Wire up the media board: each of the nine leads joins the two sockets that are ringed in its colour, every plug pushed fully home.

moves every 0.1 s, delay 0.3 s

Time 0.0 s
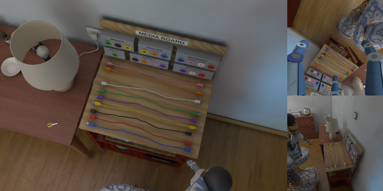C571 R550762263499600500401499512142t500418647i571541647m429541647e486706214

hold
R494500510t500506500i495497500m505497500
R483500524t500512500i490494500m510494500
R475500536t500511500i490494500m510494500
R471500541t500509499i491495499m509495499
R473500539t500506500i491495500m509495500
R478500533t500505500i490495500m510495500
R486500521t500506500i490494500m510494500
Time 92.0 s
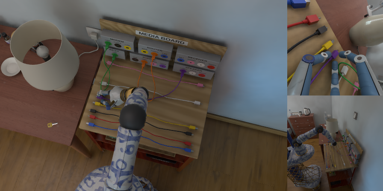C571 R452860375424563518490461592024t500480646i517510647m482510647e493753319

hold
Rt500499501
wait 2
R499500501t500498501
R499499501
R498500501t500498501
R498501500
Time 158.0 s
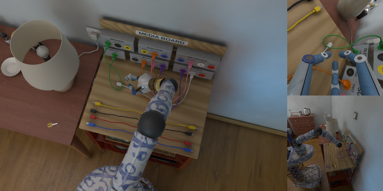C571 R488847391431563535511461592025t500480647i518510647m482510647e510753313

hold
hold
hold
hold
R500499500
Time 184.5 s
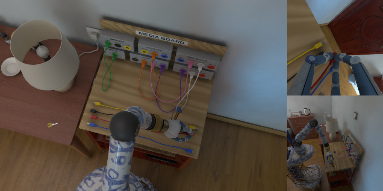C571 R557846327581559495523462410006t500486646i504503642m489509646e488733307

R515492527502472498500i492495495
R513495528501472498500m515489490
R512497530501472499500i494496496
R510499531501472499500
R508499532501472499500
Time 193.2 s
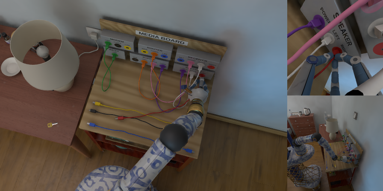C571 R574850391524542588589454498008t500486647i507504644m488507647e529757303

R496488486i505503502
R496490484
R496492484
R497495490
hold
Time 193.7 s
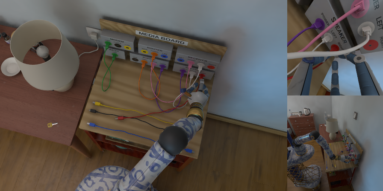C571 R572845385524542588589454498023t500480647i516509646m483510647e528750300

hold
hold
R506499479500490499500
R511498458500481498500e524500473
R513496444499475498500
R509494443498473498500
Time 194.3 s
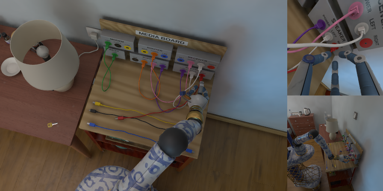C571 R571843381524542588589454498024t500480647i517510647m483510647e527747297

R499491444498472498500
R486487449498472498500
R470485460498472498500
R457484471498472498500
R448487483497471498500
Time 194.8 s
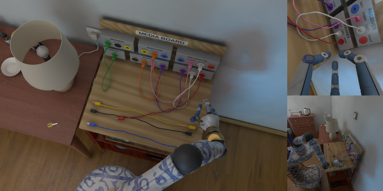C571 R575841359493543590582451530024t500480647i517510647m483510647e539747283

R444489493497471498500
R442493499496472498500
R440496502496472498500
R440500506496472498500
R441503509496472497500
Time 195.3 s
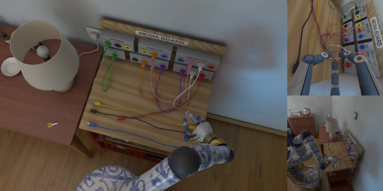C571 R551834342450548572551450569024t500480647i517510647m483510647e534740282

R441507511496472496500
R442510511496472496500
R444515512496472496500
R447520513496474496500e480515530
R456527512497477496500e484521529
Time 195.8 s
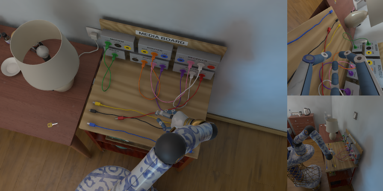C571 R519835344425556536508454588024t500480647i517510647m483510647e523737292

R467531509498481497500e487525528
R480530506498487498500e492523522
R490524503499494499500
R497513501500498499500
hold
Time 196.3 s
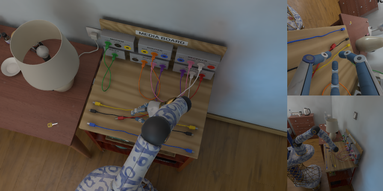C571 R494847348421562498466460585024t500480647i517510647m483510647e513746308

R500500500
hold
R499500500
R489502500
R479504500
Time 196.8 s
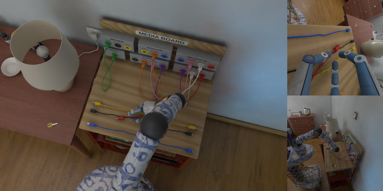C571 R491854349423563492460461583024t500480647i517510647m483510647e512751312

R474505500500501500500
R474506500
R480507500
R487509500
R494509500
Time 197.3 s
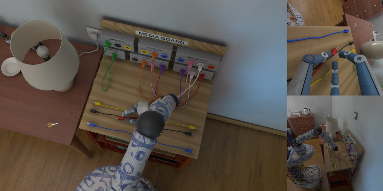C571 R483855349422563493461461584024t500480647i517510647m483510647e509750312

R497509500
R499507501
R500506501
R500503501
hold
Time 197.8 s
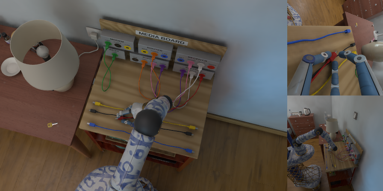C571 R477860349422563493461461584024t500480647i517510647m483510647e507752314

hold
Rt500504500i496497500m504498500
hold
R501501500t500501500i498499499m501499499
Rt500505498i493496497m507496497
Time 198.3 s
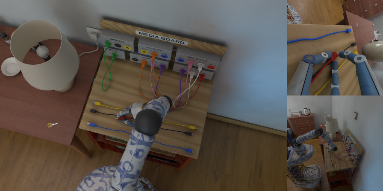C571 R477861349422563493461461584023t500481646i517510647m483510647e507753315

Rt500506498i492496496m509495496
Rt500506498
hold
R499500500t500505498m505494497
Rt500506497i498499499m506494496
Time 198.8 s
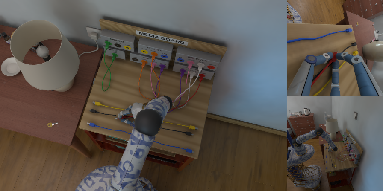C571 R478861349423563493461461584010t500485646i508505644m488509646e507753315

R500501500t500507497i496498498m508493495
Rt500509496i494497497m510492494
hold
R500500500t500509496i494496497m510491494
R501497500500500502500i493495496m511491493
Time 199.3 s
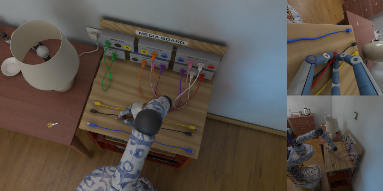C571 R477862350422563493461461583008t500486646i507504643m489509646e507754315

R501492500500500506500t500510495i492494495m513490492
R503488500499500512500t500511495i492495495m513489492e518511496
R505486500499501519500
R510481501499505521500t500512494i492495494m514489491
R516474502498510518500
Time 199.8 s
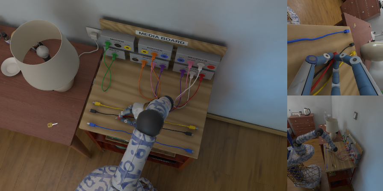C571 R478859350419558493463459584006t500487646i505503643m489509646e508754315

R524467503498517512500
R533462504498523506500
R540462505498527502500
R545466506497528500500
R549471507497528500500i493496496m515488490
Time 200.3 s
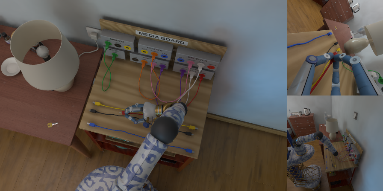C571 R484848351406534505488454588005t500487646i504502642m489509646e521758310

R551476507497528500500
R551479508498528500500
R552482508497528499500
R553484509497528498500e500482479
R553486509497528498500
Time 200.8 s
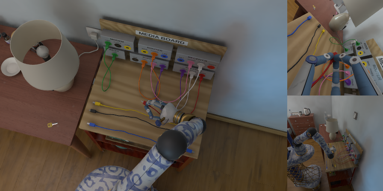C571 R511830356422535552538459583005t500487646i504502642m490509646e526742294

R553487510497528498500
R553488511496528497500
R552490512495528497500
R551493513495528497500
R550497517495528497500
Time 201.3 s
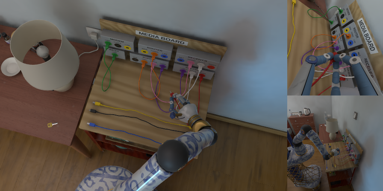C571 R541822362458541581573461557005t500487646i504502642m490509646e525733285

R547502523495528497500
R540506528495526497500i494497496
R532507534496523498500
R522505534497517499500
R513502530498509499500
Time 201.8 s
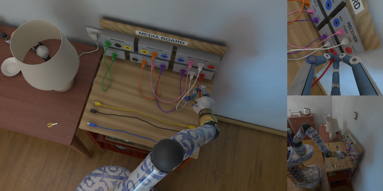C571 R569820371503550587590461519005t500487646i504502642m490509646e521730285

R506501520499504499500
R501501510
hold
R499499501500500499500
hold
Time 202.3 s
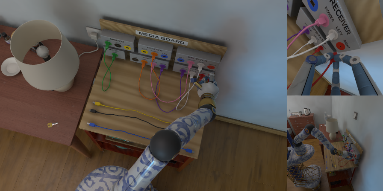C571 R579823385522553582592461501005t500487646i504502642m490509646e520735293

hold
hold
R500500502503500499500t500513493i494498497m514487490
R500500505506500498500
R501501506507501498500
R501501506507501498500
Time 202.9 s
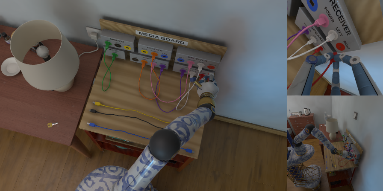C571 R578822385522553582592460501005t500487646i504502642m490509646e520735293

R502501506505501499500
R502500507
R502500507
R502500506
R501500505
